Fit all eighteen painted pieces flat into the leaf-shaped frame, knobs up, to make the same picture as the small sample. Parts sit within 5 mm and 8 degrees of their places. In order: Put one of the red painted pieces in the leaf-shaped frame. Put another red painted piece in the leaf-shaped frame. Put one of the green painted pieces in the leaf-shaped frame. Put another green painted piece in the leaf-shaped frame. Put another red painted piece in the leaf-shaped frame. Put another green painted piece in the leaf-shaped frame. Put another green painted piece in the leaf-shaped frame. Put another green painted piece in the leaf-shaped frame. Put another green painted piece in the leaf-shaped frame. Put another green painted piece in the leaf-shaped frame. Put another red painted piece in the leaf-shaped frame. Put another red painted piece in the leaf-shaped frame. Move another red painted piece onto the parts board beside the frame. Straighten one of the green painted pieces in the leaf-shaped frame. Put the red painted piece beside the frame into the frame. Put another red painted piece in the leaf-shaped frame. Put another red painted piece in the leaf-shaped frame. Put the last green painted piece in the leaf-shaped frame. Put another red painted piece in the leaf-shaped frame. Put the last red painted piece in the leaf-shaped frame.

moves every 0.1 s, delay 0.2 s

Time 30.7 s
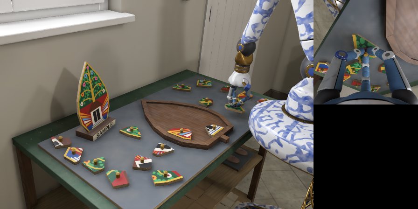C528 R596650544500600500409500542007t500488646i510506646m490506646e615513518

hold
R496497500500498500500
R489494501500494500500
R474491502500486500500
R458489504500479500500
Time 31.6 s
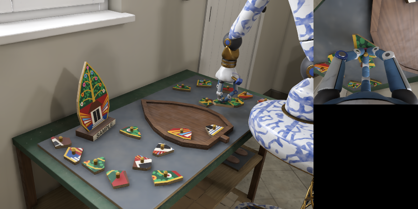C528 R579645546501600500401501513007t500488646i510506646m490506646e610515517

R439500505500468501500
R439501505500468502500
R442502504500470502500
R448503504500473501500
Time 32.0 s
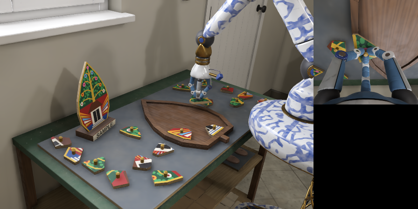C528 R552645548501600500406501466007t500488646i510506646m490506646e598523521

R462509503500480501500
R477514502500488501500
R490513501500494501500
R497509500
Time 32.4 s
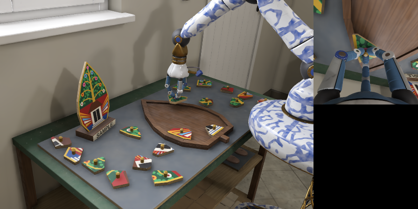C528 R530647550501600500427500432007t500488646i510506646m490506646e588534526

hold
hold
hold
hold
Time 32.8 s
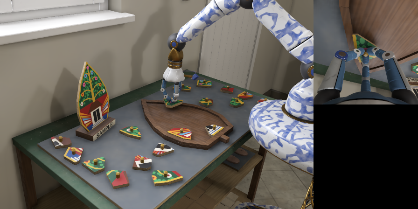C528 R528651551500600500430500428007t500488646i510506646m490506646e586538528

R501501501
R501502502500501500500
R501505501
R501507500
R500508500
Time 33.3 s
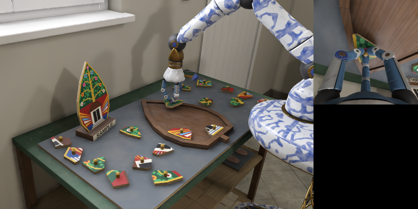C528 R528652551500600500430500429007t500488646i510506646m490506646e586538528

R500508501
R500506501
R500503501
R500501501
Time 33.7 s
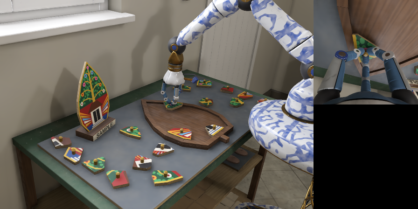C528 R528655551500600500430500429007t500488646i510506646m490506646e585540529

hold
Rt500507497i490494494
hold
Rt500505498i492495496m507496496
Rt500502499i497499499m503499499
Rt500499500i500501500m499500500
Rt500499500i501501500m499501500
R500500500t500498500i502501500m498501500
hold
Rt500498500
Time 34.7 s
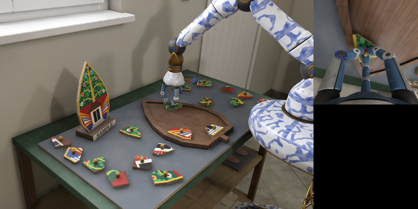C528 R528656552500600500430500429011t500486646i511507646m489507646e585541529

Ri501501500m499501500
R500499500t500498500i502501500m498501500
R500495500t500494500i506504500m494503500
R500489500
R500480501
R501475503
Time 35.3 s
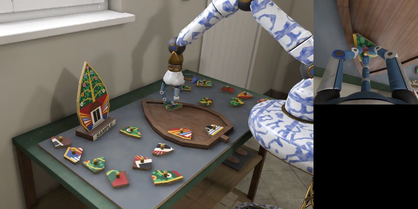C528 R528654552500600500430500429020t500481646i515509646m485509646e585540529

R503481511
R506491522t500502500i499499500m501500500
R510497537500500500500i497498499m503498499
R513499550t500501500i499499500m501500500
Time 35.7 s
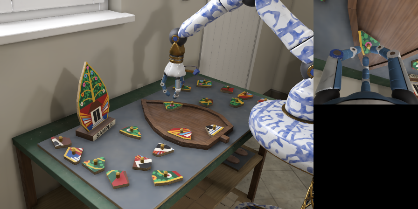C528 R529646555500600500430500429026t500479646i518511646m482510646e588536528

R515500557t500501499i497498499m502499499
R515501560t500505498i494496497m506497497
R516501560t500501500i499499500m501499500
R516501559t500503500i497498499m503498499
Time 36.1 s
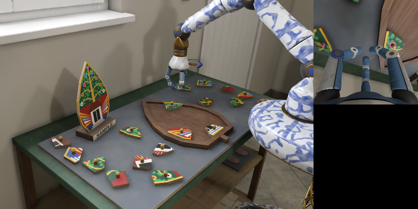C528 R535645577500600500430500429021t500481646i516509646m484509645e592540537

R515501556t500497502i504503502m496502502
R514503551
R510509537
R506514523i502501501
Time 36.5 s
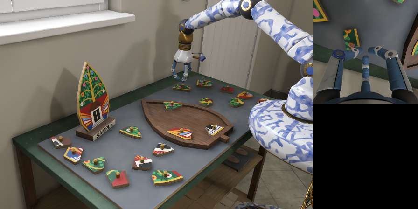C528 R542646601500600499430500429018t500482646i514508645m486508645e596551549

R503512510
R501508503
R500504500
hold
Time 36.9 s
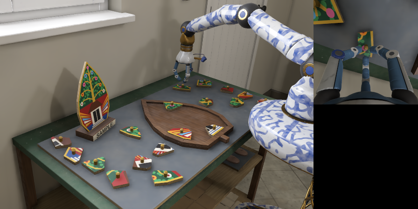C528 R545651610500600500430500429023t500481647i517510647m483510646e597560554

hold
hold
R499502499
R499506499
R500512499
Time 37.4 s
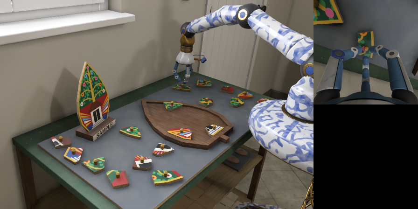C528 R545651610500600500430500429023t500481647i517510647m483510646e596561555

R500516500t500503500i498498500m501499501
R500513500t500505500i496497500m503498501
R500508500t500505500i495497500m504498500
Rt500505500i495498500m505497500
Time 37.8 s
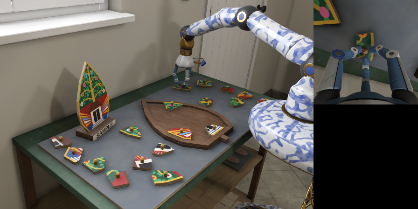C528 R545656610500600500430500429022t500481647i517510647m483510646e596563555

Rt500505500i495498500m505497500
Rt500505500i495497500m505497500
Rt500501500i499499500m505497500
Rt500503498i496497498m504498498
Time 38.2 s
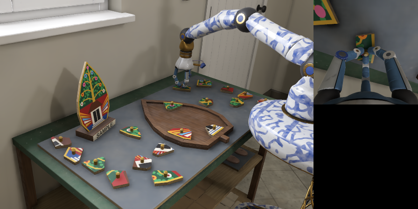C528 R545658610500600500430500429011t500487647i512507647m488507647e596565555

Rt500507496i492495495m508496495
R501497500t500510494i488493492m511494492
R500492500t500510495i488493493
R500484500
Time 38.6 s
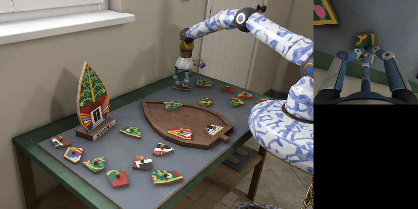C528 R545658610500600500430500429008t500488647i511506647m490506647e596565555

R500478500m510494494
R500480500
R500488500
R500494500
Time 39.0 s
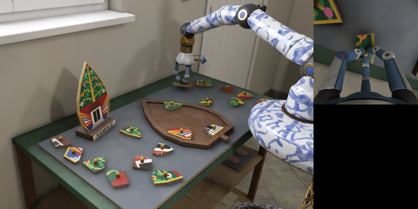C528 R545651610500600500430500429007t500489646i510506647m490506646e596561554

hold
hold
hold
R498498496500502500500
R496494488500504500500
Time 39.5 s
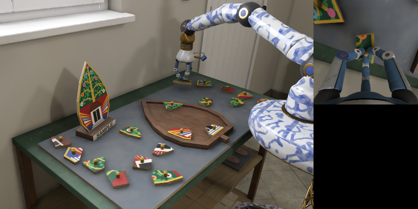C528 R545649610500600500430500429007t500489646i510506647m490506646e597559554

R490490473500510500500
R483488458500516500500
R478491447500520500500
R477495442500522500500
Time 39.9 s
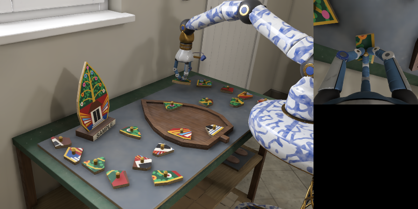C528 R542647604500600500425500434007t500489646i510506647m490506646e596554551

R477498440500523499500
R477499440499523499500
R477500440499523500500
R478500440500523500500
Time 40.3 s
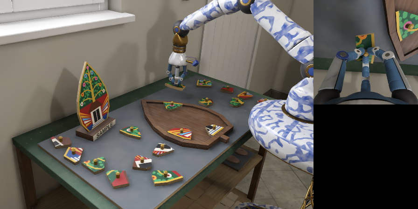C528 R532644580500600501408500461007t500489646i510506647m490506646e590543538

R477499440500523500500
R477500441500522500500
R477500443500522500500
R479502447500521500500
